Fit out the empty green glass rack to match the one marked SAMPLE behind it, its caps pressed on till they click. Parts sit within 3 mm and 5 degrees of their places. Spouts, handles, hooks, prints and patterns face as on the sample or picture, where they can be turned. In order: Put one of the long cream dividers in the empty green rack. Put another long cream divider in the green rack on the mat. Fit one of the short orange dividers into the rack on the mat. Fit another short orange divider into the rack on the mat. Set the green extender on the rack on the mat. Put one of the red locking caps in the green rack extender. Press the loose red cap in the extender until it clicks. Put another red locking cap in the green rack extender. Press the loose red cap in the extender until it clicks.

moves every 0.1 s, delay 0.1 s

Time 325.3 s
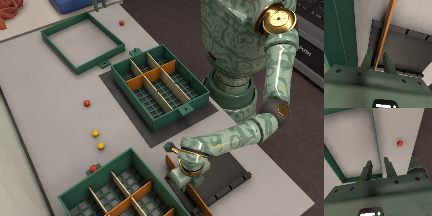C551 R429697554500600500574500568034e479640606 L519721347498600501584502555030e583674382

hold
hold
hold
hold
hold
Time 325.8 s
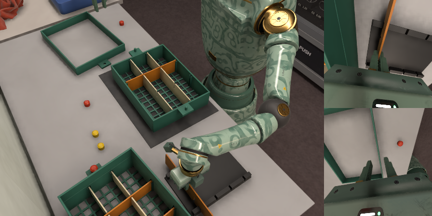C551 R429697554500600500574500568034e479640606 L519721346498600501584501555003e582674382

L500485500
L500471503500498500500
L498465515500493500500
L496465528500487500500
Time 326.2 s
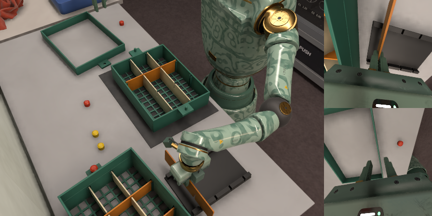C551 R429697554500600500574500568034e479640606 L519713348498600500582502557003e583672382

L495471537501484500500
L495479540501482500500
L495484542501482499500
L494487542501482499500
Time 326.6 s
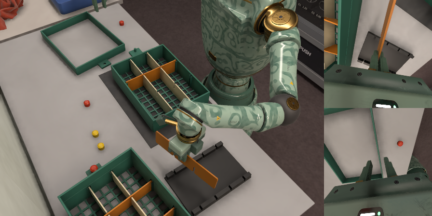C551 R429697554500600500574500568034e479640606 L516702364498600500566502575003e586666380

L494488542501481500500
L494489542501481500500
L494491542502482500500
L494492542501482500500
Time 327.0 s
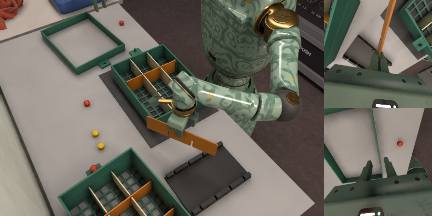C551 R430697554500600500574500568034e479640606 L513697382498600500542501591003e585661379

L494492542501481500500
L494492542501481500500
L494493542501482499500
L494493541501482499500
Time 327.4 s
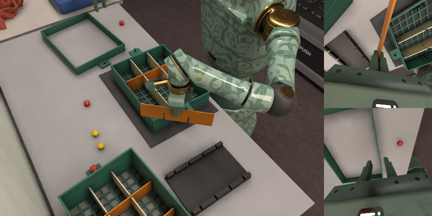C551 R430697554500600500574500568034e479640606 L511694400499600500515500599003e580656380

L494494541501481500500e480491506
L494495541500481500500e479492507
L494496541500482500500
L494497541500482500500
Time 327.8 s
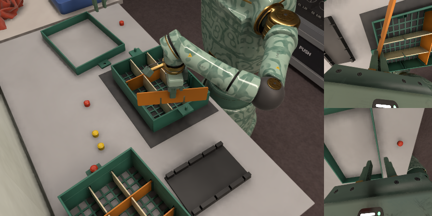C551 R429697554500600500574500568034e479640606 L508692419499600500486500599003e571651382

L494499541501482500500
L494501540501482500500
L494505538500483501500
L495510535500485501500
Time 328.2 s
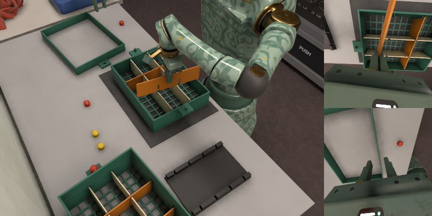C551 R429697554500600500574500568034e479640606 L505692437500600500459500591003e560646388

L497514525501489500500e484507510
L498516514501493500500
L500514506
L501508502
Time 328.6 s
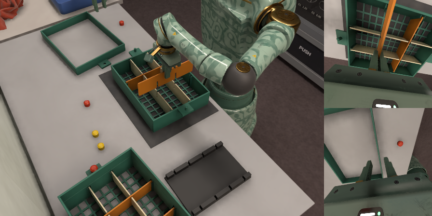C551 R429698554500600500574500568034e479640606 L503699446500600501446499584003e553647393

L501503500
hold
hold
L500502500
L499505499499500501500
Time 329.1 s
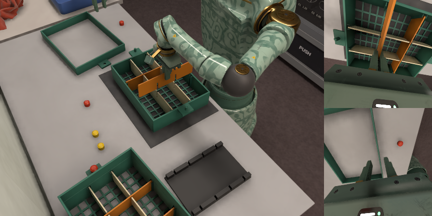C551 R429697554500600500574500568034e479640606 L503700446500600501446499584003e552649393

L500508499
L501509500
L501511501
L500513500
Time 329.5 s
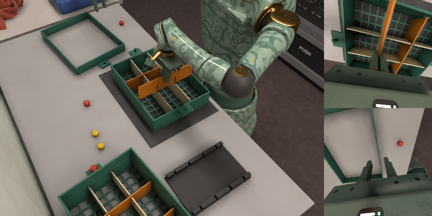C551 R429697554500600500574500568034e479640606 L503704446499600500446499584003e552651393

L500517500
L501521500
L501523501
L501522500
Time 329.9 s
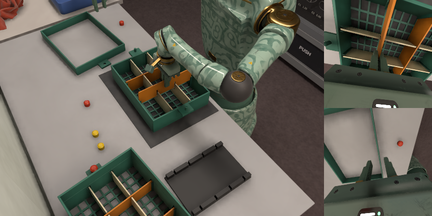C551 R429697554500600500574500568034e479640606 L503712446499600500446499584003e552656393

L501518500e502517501
L501513500
L500508500
L500504501
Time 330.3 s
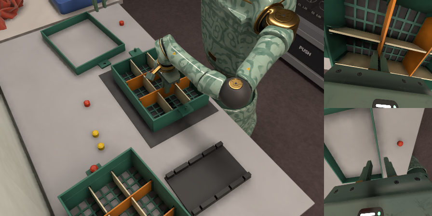C551 R429697554500600500574500568034e479640606 L503720446499600500446499584003e553663393

hold
hold
hold
R501510500500501500500 L501501500500500500521
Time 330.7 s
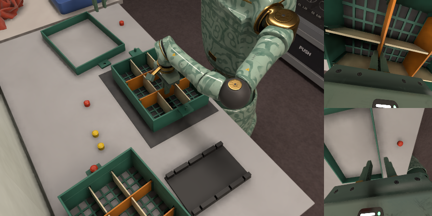C551 R429697554500600500574500568034e479640606 L503721446499600500446499584003e553664393

R501522500500502500500 L501498500
R500530500500503500500 L500487499
R500532500500503500500 L501474498
R501527501500503500500 L507465491
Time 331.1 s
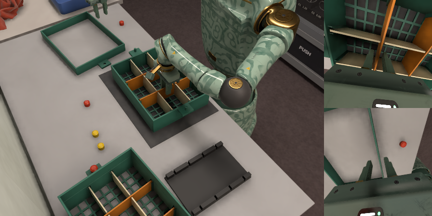C551 R429708554500600500576500565034e478643606 L503717446499600500446499584024e553662393

R501520501 L513460482500500500540
R501512500 L519464473500500500540
R501507499 L523470467500500500540
R501503500 L526474463500500500540e541489481
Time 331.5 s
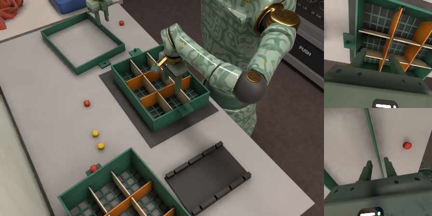C551 R429716554501600500577499563034e478647605 L509702437498600500446499584079e560651388

L527477461500500499517
L528480461
R500500500 L528482460
L528483460
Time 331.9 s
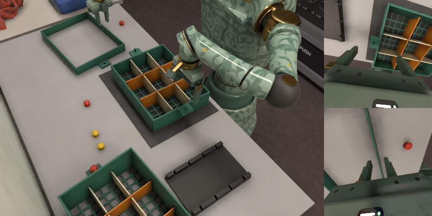C551 R429717554500600500577500563034e478647605 L521692420498600500447499584110e579647380

L528484460
L527485462
L524486465
L520489472
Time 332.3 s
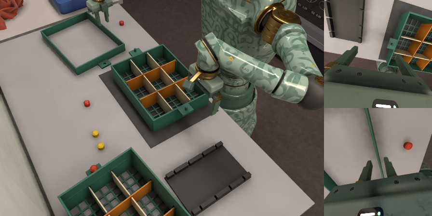C551 R429717554500600500577500563034e478647605 L533685403498600501447499585110e598645378

L515492480
L508496489
hold
hold
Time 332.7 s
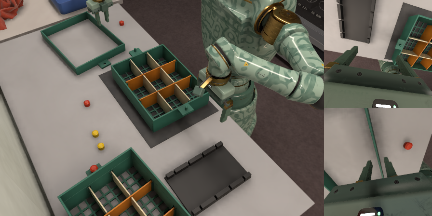C551 R429717554500600500577500563034e478647605 L538682396498600500447499585110e606645378

hold
hold
R501509500499501500500
R501520501
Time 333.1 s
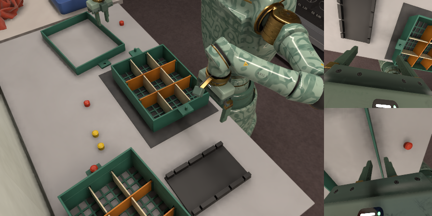C551 R429717554500600500577500563034e478647605 L538682396499600500447499585110e606645378

R501526501
R501525500499500501500
R501519500
R501513501
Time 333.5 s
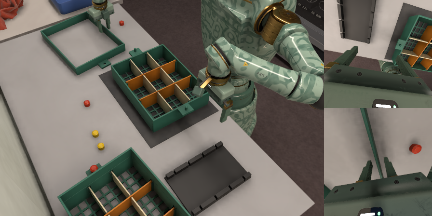C551 R430728554500600499578501563034e477651605 L538682396499600500447499585110e606645378

R501507500
R501502500
R500499500
R500499500500500500466
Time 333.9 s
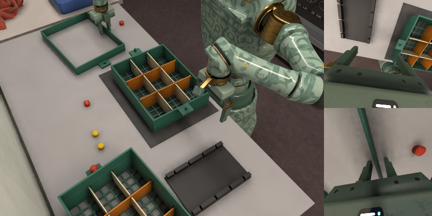C551 R430731554500600499578501563034e477653604 L538682396499600500447499585110e606645378

hold
hold
hold
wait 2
R500486500
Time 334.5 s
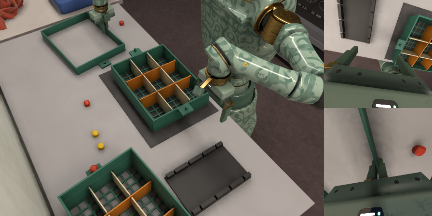C551 R430731554500600499578501563006e477653604 L538682396499600500447499585110e606645378

R501472499
R505460495
R510454491499501501500
R517455485
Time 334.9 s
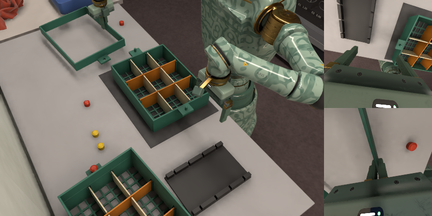C551 R431721553501600499578500563006e478649606 L538682396499600500447499585110e606645378

R524460479499501501500e502484501
R529467475e501486499
R533473472499501501500e499488496
R535480470499501500500
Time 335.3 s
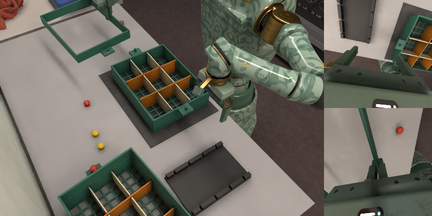C551 R441704545500600500579500561006e479643606 L538682396499600500447499584110e606645378

R537484468499501500500
R538488467
R538491467499501501500
R539494468
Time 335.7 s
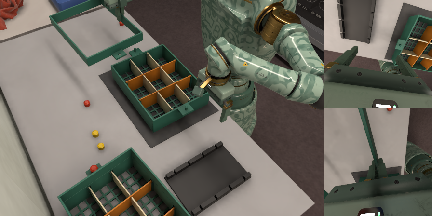C551 R457697532500600500580500559006e476639601 L538682396499600500447499585110e606645378

R539496467498501500500
R539497467
R539499467499500500500
R539501467499501500500
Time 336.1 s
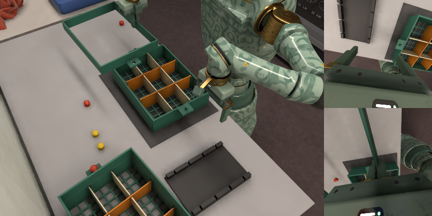C551 R473695518500600500582500557006e471637589 L538682396499600500447499585110e606645378

R539502467
R539502467
R540503466498501501500
R540504467e499501451
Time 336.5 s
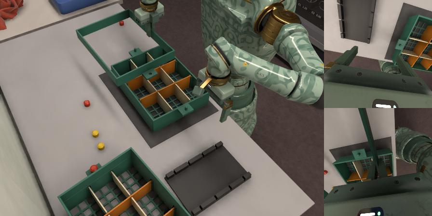C551 R490696503501600501583499556006e467637571 L538682396499600500447499585110e606645378

R539504467499501500500e502501450
R539504467
R539505467
R537504469498501501500
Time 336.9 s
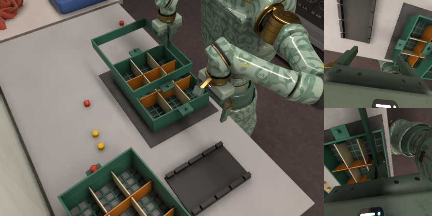C551 R507699489501600502584498554006e467638548 L538682396499600500447499584110e606645378

R533503472
R527502478
R520502484
R511503491
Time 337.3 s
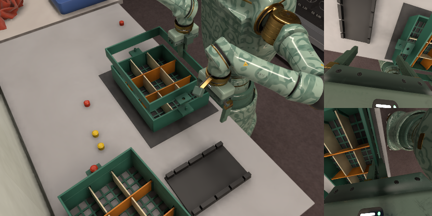C551 R521701477501600501585499553006e473640530 L538682396499600500447499585110e606645378

R503504496
R500503499499501501500
hold
hold
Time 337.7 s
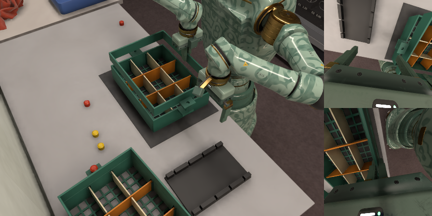C551 R524703475501600501585499553006e474642527 L538682396499600500447499585110e606645378

hold
R500499501498500502500
hold
R499502501499500502500
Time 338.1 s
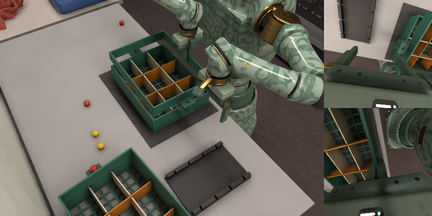C551 R524703475500600499585500552006e474642527 L538682396499600500447499585110e606645378

R498505501499499502500
R498507501
R499507501499500502500
R500507501
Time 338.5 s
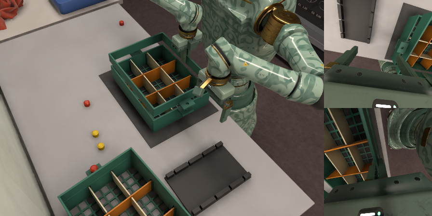C551 R523706475499600499585501553006e474643527 L538682396499600500447499585110e606645378

R501507500
R500507500
R500507501
R500506500
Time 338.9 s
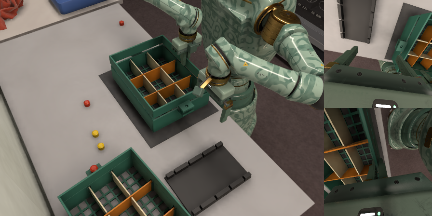C551 R523710475499600499585502553006e474645527 L538682396499600500447499585110e606645378

R500505500
R500503500
hold
hold
R500501500500500500522
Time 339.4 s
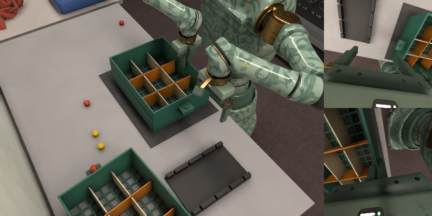C551 R523711475499600499585502553006e474646526 L538682396499600500447499585110e606645378

hold
hold
hold
R501493501
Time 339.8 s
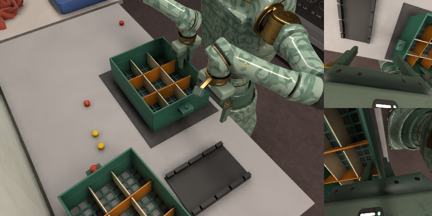C551 R523712475499600499585501553028e474646526 L538682396499600500447499585110e606645378

R501480500
R498468503
R494459508
R487462517500501500518
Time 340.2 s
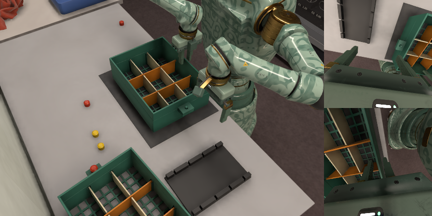C551 R523704476499600499585502553028e474641528 L538682396499600500447499585110e606645378

R479472528
R473484536
R470493539
R469500540501501499500
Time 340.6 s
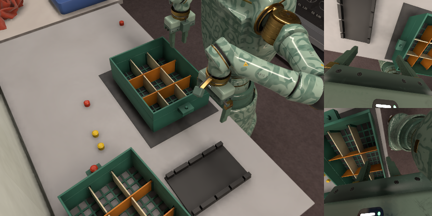C551 R514691487499600498585502552046e469633543 L538682396499600500447499585110e606645378

R470505541
R470508541501501500500
R470510540
R470511539501501500500
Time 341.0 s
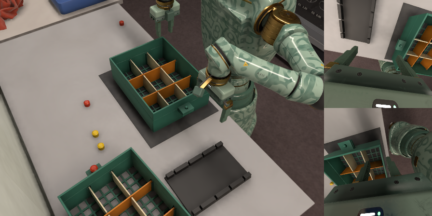C551 R501693504500600499586501551046e467635568 L538682396499600500447499585110e606645378

R470512539
R471514540
R471515540500501501500
R471515539
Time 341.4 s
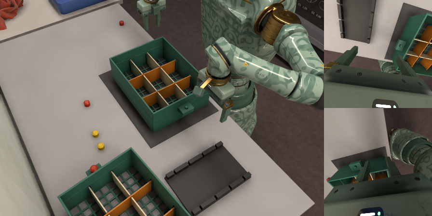C551 R488698521500600499586501550046e471639592 L538682396499600500447499585110e606645378

R471516539501501500500
R471517539
R471517539501501500500
R471517539
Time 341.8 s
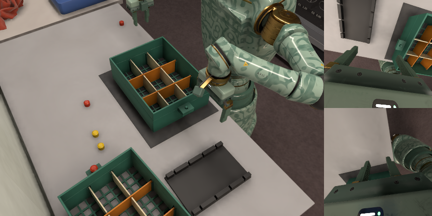C551 R475705538500600498587501549046e481645611 L538682396499600500447499585110e606645378

R471518540
R472518539501501501500
R472518539
R472518538501501500500
